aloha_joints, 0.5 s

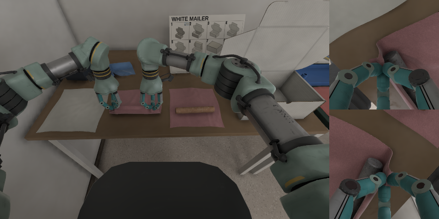R joints 84 0 -88 65 128 -113 -78, 524 54 57, -13 0 -99, -99 0 13, 1, tips 0 -4 147, 6 8 147, -10 6 142. L joints 79 38 -79 88 -136 122 8, 523 229 58, -12 0 -99, 99 1 -12, 0, tips 0 5 147, 6 -7 147, -6 -5 141. Torso joints 307. Base. Head 0 50. Camera 104 2 538, 64 0 -77, 0 -100 0
[1.380, 0.661, -1.372, 1.537, -2.372, 2.135, 0.134, 0.00, 0.000, 0.005, 0.147, 0.006, -0.007, 0.147, -0.006, -0.005, 0.141, 1.475, 0.002, -1.528, 1.138, 2.226, -1.973, -1.359, 0.01, 0.000, -0.004, 0.147, 0.006, 0.008, 0.147, -0.010, 0.006, 0.142, 0.307, 0.000, 0.000, 0.000, 0.001, 0.873]

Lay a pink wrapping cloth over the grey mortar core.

[1.412, 0.611, -1.407, 1.408, -2.347, 2.156, 0.051, 0.11, 0.000, -0.017, 0.132, -0.020, 0.012, 0.125, 0.007, 0.004, 0.132, 1.473, -0.048, -1.512, 0.974, 2.276, -2.026, -1.443, 0.12, 0.000, 0.018, 0.132, -0.020, -0.012, 0.125, 0.007, -0.004, 0.131, 0.307, 0.000, 0.000, 0.000, 0.001, 0.873]
